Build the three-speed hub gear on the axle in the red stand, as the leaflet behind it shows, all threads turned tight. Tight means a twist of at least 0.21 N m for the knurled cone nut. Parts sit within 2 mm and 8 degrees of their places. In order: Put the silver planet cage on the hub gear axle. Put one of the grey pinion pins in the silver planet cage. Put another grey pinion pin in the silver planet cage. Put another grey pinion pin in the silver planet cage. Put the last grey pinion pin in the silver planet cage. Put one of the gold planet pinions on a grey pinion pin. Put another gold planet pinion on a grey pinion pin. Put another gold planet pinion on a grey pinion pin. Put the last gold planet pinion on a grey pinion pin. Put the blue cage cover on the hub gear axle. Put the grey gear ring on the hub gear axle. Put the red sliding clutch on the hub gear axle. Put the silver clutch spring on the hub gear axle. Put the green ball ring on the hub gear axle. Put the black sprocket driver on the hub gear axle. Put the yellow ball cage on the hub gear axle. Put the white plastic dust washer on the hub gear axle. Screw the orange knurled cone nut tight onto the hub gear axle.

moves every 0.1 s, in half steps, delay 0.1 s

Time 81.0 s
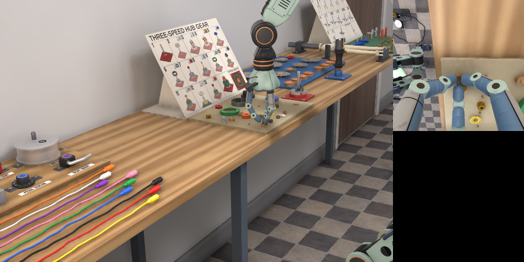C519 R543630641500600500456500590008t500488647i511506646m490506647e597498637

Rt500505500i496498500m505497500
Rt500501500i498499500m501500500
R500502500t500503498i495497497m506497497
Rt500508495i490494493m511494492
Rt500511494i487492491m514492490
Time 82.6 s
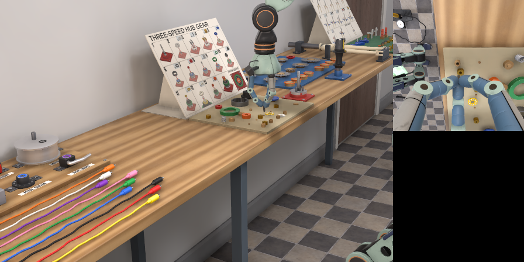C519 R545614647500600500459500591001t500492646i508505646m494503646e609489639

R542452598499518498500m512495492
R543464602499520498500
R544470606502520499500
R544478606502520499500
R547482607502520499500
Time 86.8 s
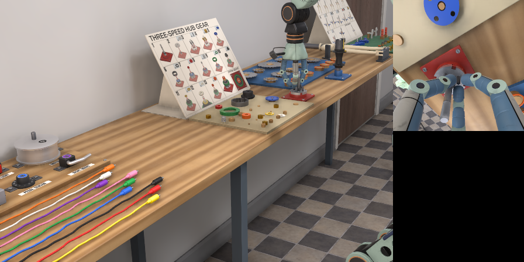C519 R580627725500600500508500600010t500488646i512506646m489507647e616503674

Ri500501500
hold
hold
R500488500
R500470500
R501446498
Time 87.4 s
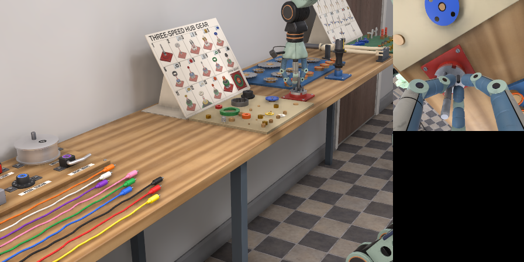C519 R580625725500600500508500600010t500487646i512507646m489507647e617502674

R501428498t500494500i505503500m494503500
R499424498t500492500i507504500m493504500
R496434495
R484458473
R469482448
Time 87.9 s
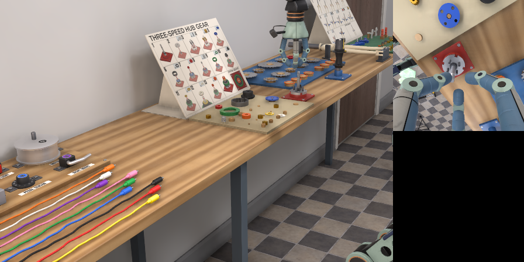C519 R579607724500600500508500600025t500479646i518510646m483510647e621494667

R456510423
R448528409
R444542403
R446548409
R453554420
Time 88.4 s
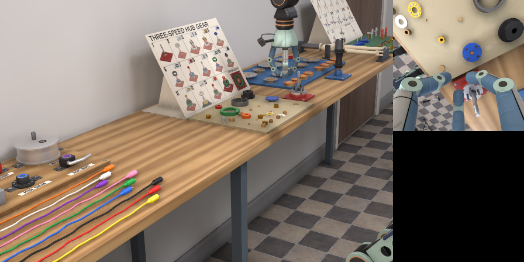C519 R566612701501600500508500600026t500479646i519511646m482511647e617492659

R464552437
R480542464
R491530484
R496514495
R499504498
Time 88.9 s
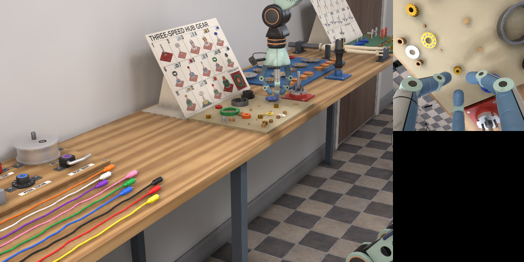C519 R559624690501600500508500600026t500479646i519511646m482511647e609497657

R500500500
hold
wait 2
R500514500
R499530498
R501538498
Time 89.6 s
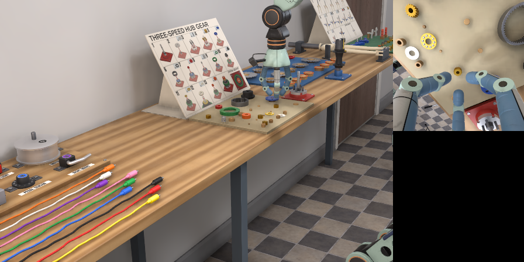C519 R559625689500600500508500600026t500479646i519511646m482511647e608497657

R502536499
R500524500
R500514500t500504500i497498500m505497500
R500508500
Rt500504500i497498500
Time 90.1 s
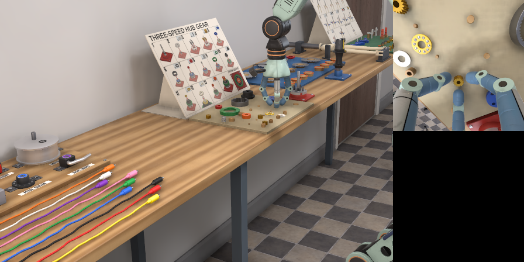C519 R559633689500600500508500600025t500480646i518511646m483510647e605501660

Rt500504500i496498500m505497499
R500500500t500504500i496498500m505497499
Rt500504500i496498500m504497500
Rt500501500i500499500m501500500
Rt500503498i496497497m504498497
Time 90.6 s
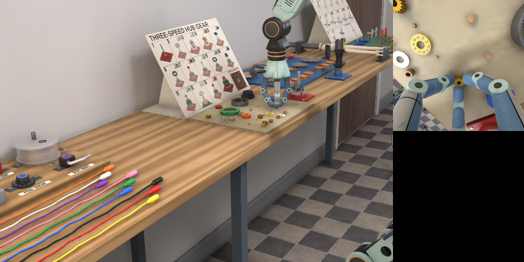C519 R559633689500600500508500600013t500486647i514508647m489506647e604502660

Rt500506496i492495495m508495494
R500498500t500508496i489494494m510494494
R500490500
R501478502
R505460511
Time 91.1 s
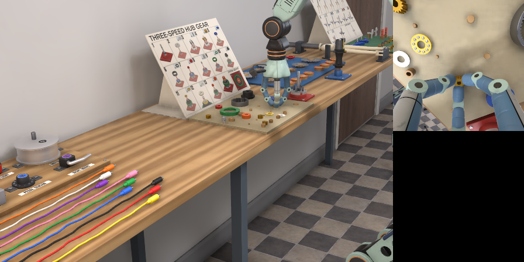C519 R559632689500600500508500600010t500487646i513507646m490506645e605501660

R512444522
R524432541
R533426559
R541426574
R545428581
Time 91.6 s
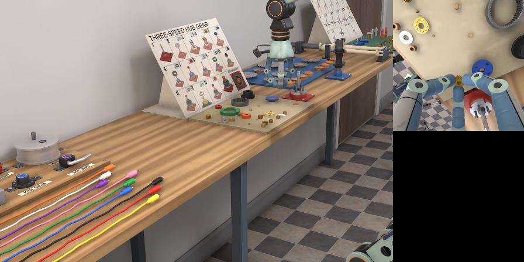C519 R564617698500600500508500600010t500487646i513507646m490505645e614494658

R548434584
R545446581
R539468574
R534494561
R521530538
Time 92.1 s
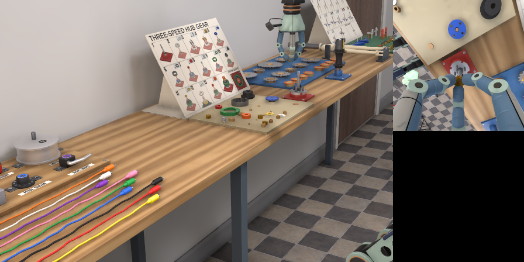C519 R577601722500600500508500600010t500487646i513507646m490505645e623492664

R509560518
R502572506
R500566500
R499548498
R500528500
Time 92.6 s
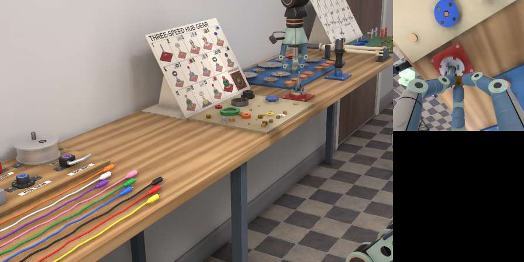C519 R579616725500600500508500600010t500487646i513507646m490505645e619499671

R500514500
hold
hold
hold
R504506499499500504500
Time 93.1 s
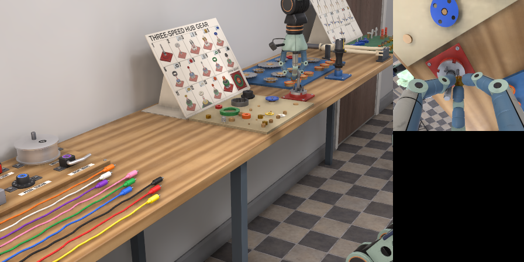C519 R579619725500600500508500600010t500487646i513507646m490505645e618499671

R506514500496500507500m508496496
R506520500496500507500
R504526501496500507500
R502522499
R500514500
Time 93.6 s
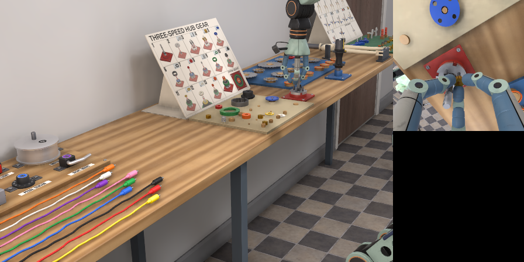C519 R580624725494600497508504600010t500487646i513507646m490506646e619501674

hold
R500502500
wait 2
R500498500t500506498i492495496m507497497
R500496500t500502499i497498499m502499499
R500496500t500499500i501501500m499500500
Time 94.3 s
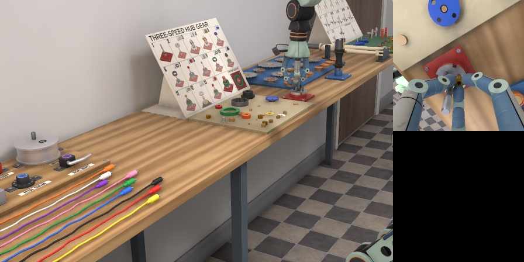C519 R580625725494600497508504600010t500487646i513508646m490506646e619502674

R500496500t500497500i502501500m498501500
hold
hold
Rt500499500m497502500
Rt500499500
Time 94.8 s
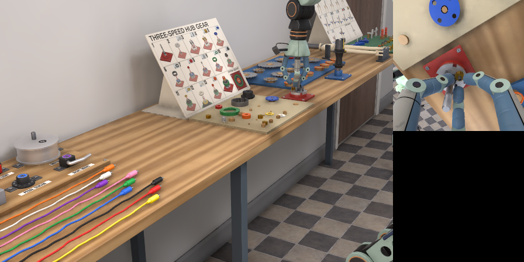C519 R580624725494600497508504600015t500484646i515509646m488507646e619501674

R500498500t500499500m497502500
R500486500t500499500
R502470501t500496500i503502500m496502500
R504440501m497502501
R502416499
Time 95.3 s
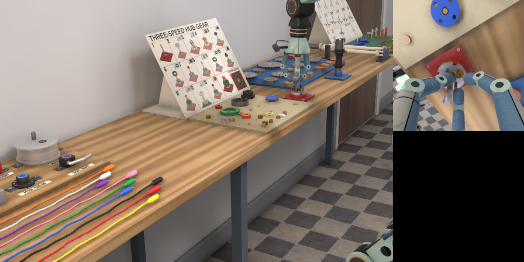C519 R580621725494600497508504600020t500482646i516509646m484509646e620500673

R484400488
R458402470499502498500
R430426449499504498500
R409456434499506498500
R399484427499508498500
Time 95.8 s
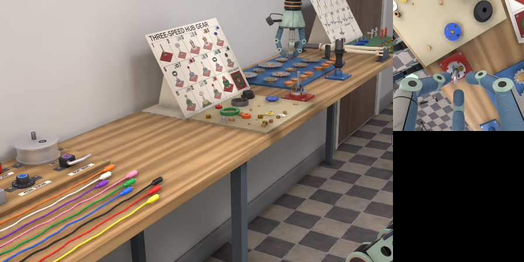C519 R572597719495600497509503600026t500479646i518511646m482511647e623491662

R397502427501506498500
R397514427501506498500
R399522427499508498500
R399530427500508500500
R399534428500506500500
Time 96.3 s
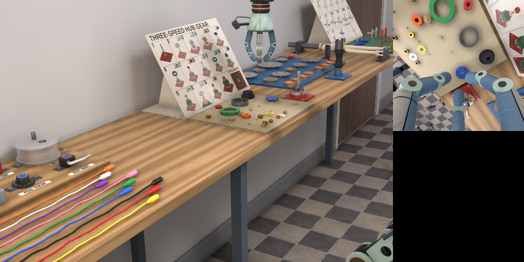C519 R543598699498600499516502599026t500479646i518511646m482511647e610495656

R399540428500506500500
R404546431502506499500
R404552431502506499500
R406558433500506500500
R422560445500504500500
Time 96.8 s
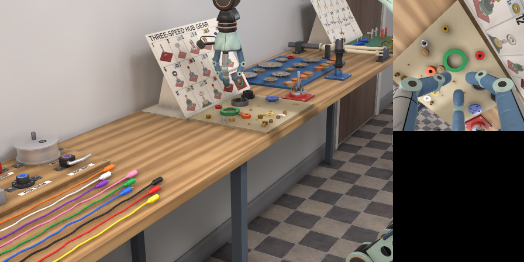C519 R516609679500600500522500598026t500479646i518511646m482511647e591510651

R441558458500504500500
R462548475
R482534488
R495518497
hold
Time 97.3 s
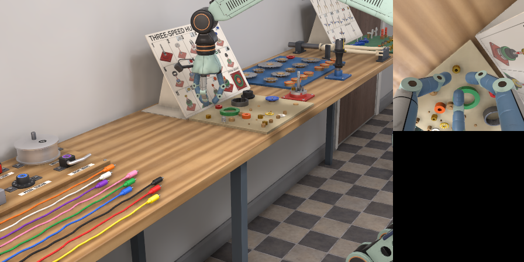C519 R502624669501600500525500597026t500479646i518511646m482511647e579526648

hold
hold
R501514498
R500530494
R500538494
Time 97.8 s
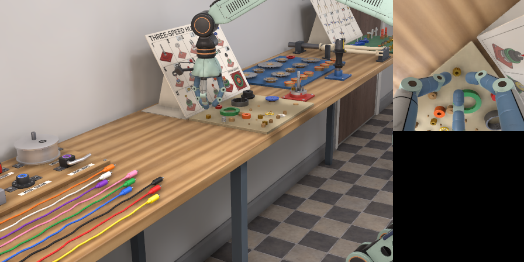C519 R502626668500600500525500597026t500479646i518511646m482511647e579527648

R501536498
R502526499
R500516500t500504501i497498501m505497500
R500508500
R500504500t500505500i496497500m505497500
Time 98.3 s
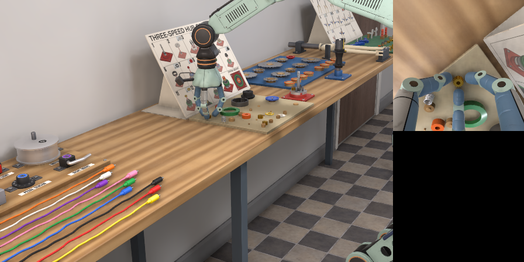C519 R502633668500600500525500597022t500481647i517510647m484510647e577531648

Rt500506500i495497500m505497500
Rt500506500i495497500m505497500
Rt500506500i495497500m505497500
Rt500503499i496498498m504497498
Rt500505496i492495495m508495494
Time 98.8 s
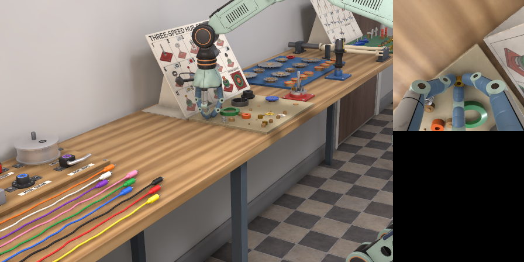C519 R502633668500600500525500597012t500487648i513507648m488507648e577531648

Rt500509495i489493493m513493492
Rt500509495i489493493
hold
R500494500
R500484500
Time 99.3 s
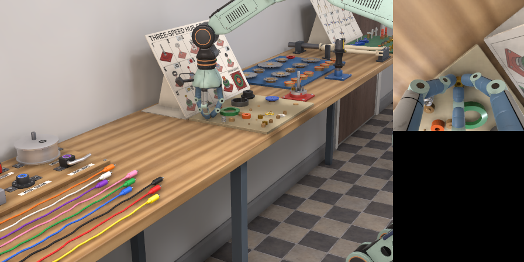C519 R502634668500600500525500597010t500487647i512507647m489507647e577531648

R507468504
R520450513500502500500
R541440528500504500500
R566438544500508500500
R583442554500510500500
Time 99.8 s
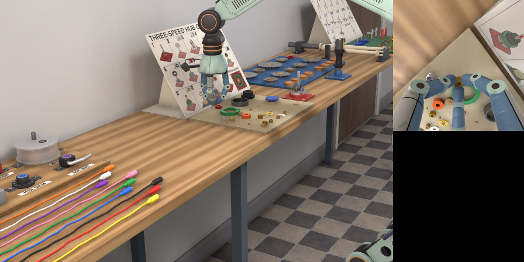C519 R508622672500600500527500596010t500487647i512507647m489507647e582522649

R594446561499512498500
R594454561499512498500
R597458564499512498500
R599462566499514498500
R599464566499514498500
